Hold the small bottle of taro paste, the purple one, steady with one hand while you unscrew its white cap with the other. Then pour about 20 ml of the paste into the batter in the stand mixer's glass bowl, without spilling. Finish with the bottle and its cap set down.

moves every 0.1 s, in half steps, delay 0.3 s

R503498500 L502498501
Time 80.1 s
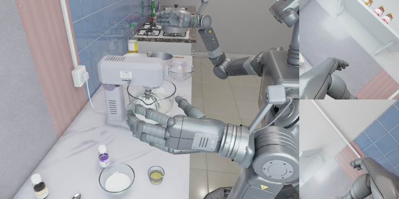C532 R519550498452504412415472545096t515488623i521606624m504606625r487607622l472604602e603624533 L501559340445500584583515554096t515512623i521394624m504394625r487393622l472396602e547642322

hold
Ri501500500r500489501l500498501
Ri502500500m501500500r500458494l502476507
Rm502500500r502436467l506446496
Rm502500500r503448447l507438468
Ri501500500r502475456l504462454
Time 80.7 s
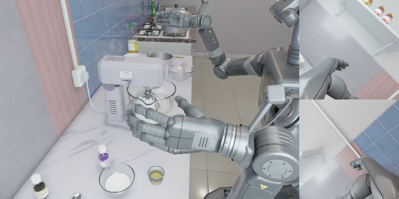C532 R519550498452504412415472545096t515488623i521606624m504606625r487605622l472604603e603624533 L501559340445500584583515554096t515512623i521394624m504394625r487393622l472396602e547642322

Rl502488462
Rl500500483
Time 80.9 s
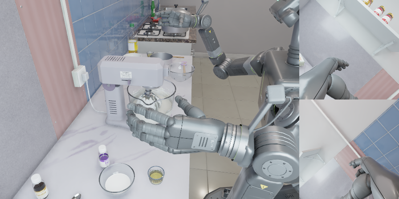C532 R519550498452504412415472545096t515488623i523605624m505606625r488551604l476564606e603624533 L501559340445500584583515554096t515512623i521394624m504394625r487393622l472396602e547642322

R500498500i500498501r500501495l501500494 Lr500501500
R503498492501500498500t500506501i500491501m500494500 L487506508497506500500t500494501i500506501m500506500r500506500l500504502
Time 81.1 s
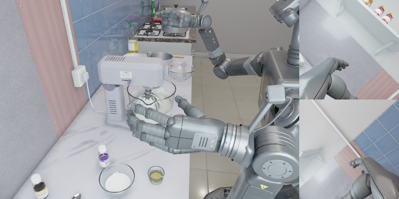C532 R519550498452504412415472545096t515488623i523606624m506606625r490539575l478538577e603624533 L501559340445500584583515554096t515512623i521394624m504394625r487393622l472396602e547642322

R508496479504502495500t500511501i500486501m500488500 L463516522493514500500t500489501i500511501m500512500r500512500l500509504
R513492462506502492500t500511501i500488500m500488500 L440530540488522499500t500489501i500512501m500512500r500512500
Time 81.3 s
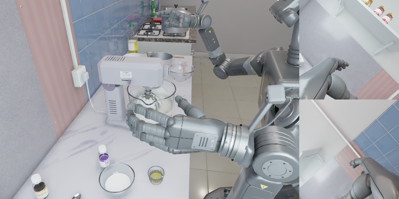C532 R519550498452504412415472545096t515488623i524605624m506606625r490539571l479539562e603624533 L501559340445500584583515554096t515512623i521394624m504394625r487393622l472396602e547642322

R516490449507502490500t500513500i500490499m500488500 L424544551486530499500t500492500i500510500m500511500r500511500
R516494439508504486500t500512500i500496500m500488500 L421554555484534498500t500489501i500505501m500502500r500505500l501504502
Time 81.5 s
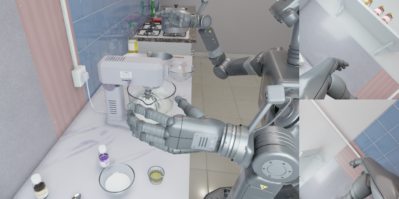C532 R519550497452505412415472545096t515489623i524602625m506605625r490540567l479539560e603624533 L500560340446500584583516553096t515511623i521396625m504395625r487395622l472397603e547642322

R516496435509506484500t500506500i500495500m500495500 L421560555484536498500t500498500i500501500m500502500l501504502
R516498432509506484500t500504500m500495500 L424564555484536498500t500494500i500503500m500502500r500501500e487500520
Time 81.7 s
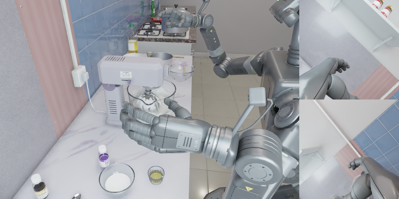C532 R520550494452508413415473545081t515498624i524592626m506596625r490540567l479539559e603622534 L495563344453504588587517546083t515502624i521405626m504404625r488404622l472403606e547643324

R516502429509506484500t500505500i500496500m500499500r500500499 L428568556484536495500t501483500i500510500m500507500l500502501e482496521
R513506430509506484500t501515499i500493500m500494499r500500497l500501498 L434570555484534495500t500501500i500498500m500501500
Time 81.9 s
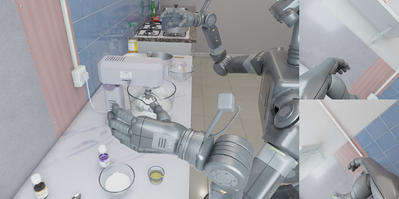C532 R522550486451514414414477546066t515507624i523588625m506587625r490540567l479539559e601617536 L485570352467511594593519531072t515496625i521410626m504408625r488409622l472406607e546645327

R512508431510506483500t500504500i500497500m500498500r500500499l500501500 L435574556485534494500t500505500i500498500m499500500
R509510432510506483500t500497500i500501500m501500500l500500501 L436576555485536494500m500498500
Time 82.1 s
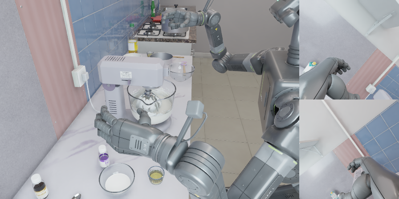C532 R523550479450519416414480547063t515508624i523585625m506586625r490540567l479539559e599613536 L478577357479516596596520517069t515494625i521411626m504409625r488409622l473408608e544644329

R507514430512506484500m500502500r500500501 L441576556485536494500
R505518434511508486500m500501500 L444578555485534494500
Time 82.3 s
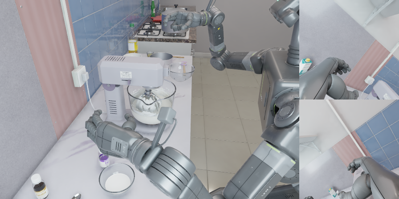C532 R524551474449523417414483548056t515513624i523583625m506584625r490540566l479539559e597611536 L473583362489521597598519507057t516486625i521415626m504412625r488410622l472408608e543644330

R505522434509508484500i500501500e443462470 L447582558485534494500
R504524435509508484500e440462463 L450584560485534494500
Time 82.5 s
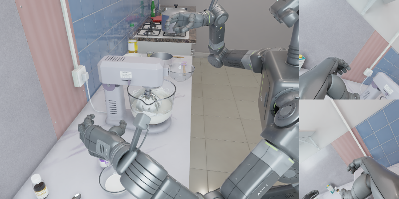C532 R525552467449529419414486549053t515514624i523582625m506583625r490540565l479540559e592606535 L467591367502526597598516494069t515495625i521411626m504411625r488410622l472408608e540642332

R500526437512508484500 L453586562485534494500
R499524442511508486500 L460584563485532494500
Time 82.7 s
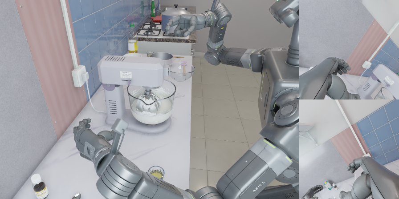C532 R525555460448535422415489551059t515510624i523584625m506584625r490540566l479539560e587602533 L461599373515531594597514480070t515496625i521411626m504411625r488410622l472408608e537639333

R498524449510508487500 L468582563485528494500
R500520460507508490500 L483570560488522496500
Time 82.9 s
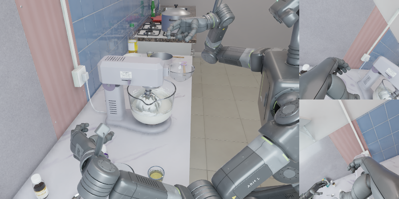C532 R525558452448542425416493554059t515510624i523584625m506584625r490540566l479539560e578596527 L455611380530536588593509465070t515496625i521411626m504411625r488410622l472408608e529632338

R500516470506506492500 L497554550490516497500
R502510481504504495500 L506532535494508498500
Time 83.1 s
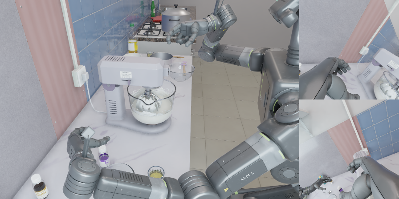C532 R524561447448546428417494556059t515510624i524584625m506584625r490540566l479539560e576594525 L452618385539538584590506456070t515496625i521411626m504411625r488410622l472408608e527629340

L505512516
hold
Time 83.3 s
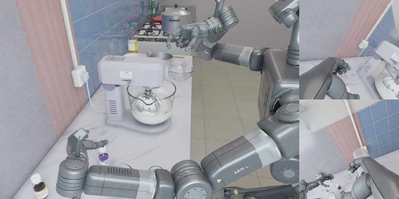C532 R524564442448551431419496559059t515510624i524584625m506584625r490540566l479539560e571590520 L450627392548541578585502447070t515496625i521411626m504411625r488410622l472408608e522623346

hold
hold
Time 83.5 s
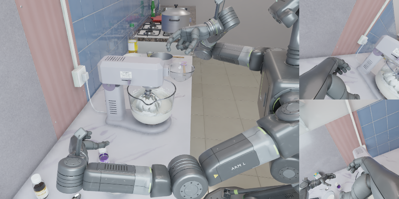C532 R524565441448552432420497559059t515510624i524584625m506584625r490540566l479539560e570590520 L450630395550542576583500445070t515496625i521411626m504411625r488410622l472408608e522623347

R502498501
hold
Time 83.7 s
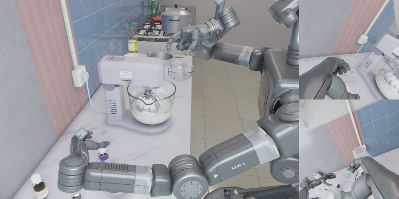C532 R524565441448552433420497559059t515510624i524584625m506584625r490540566l479539560e570589519 L450630395550542576584500445070t515496625i521411626m504411625r488410622l472408608e522623347

L504496501
R504496501 L504494501
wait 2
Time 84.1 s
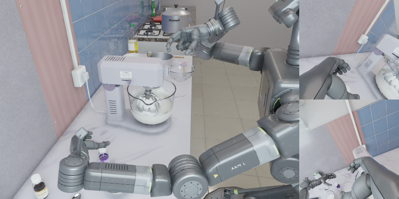C532 R524565441448552432420497559059t515510624i524584625m506584625r490540566l479539560e570590519 L450630395550542576584500445070t515496625i521411626m504411625r488410622l472408608e522623347

hold
R503498502493504492500e503488502 L505520504t500499500i500501500m500503500r500503500l500505501
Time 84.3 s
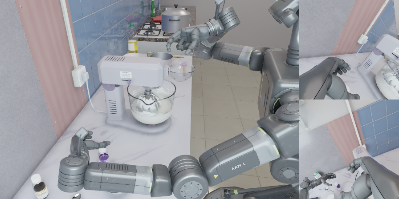C532 R524564440448552432420497559059t515510624i524584625m506584625r490540566l479539560e570589519 L450630395550542576584500445070t515496625i521411626m504411625r488410622l472408608e522624347

R503498502489510484500e505468504 L507542508t500497500i500503500m500505500r500505500l500507501
R502498501482518477500e506448505 L510562510m500505500r500505500
R503498500477524470500e506438502 L510566510i500503500m500505500r500505500l500505500
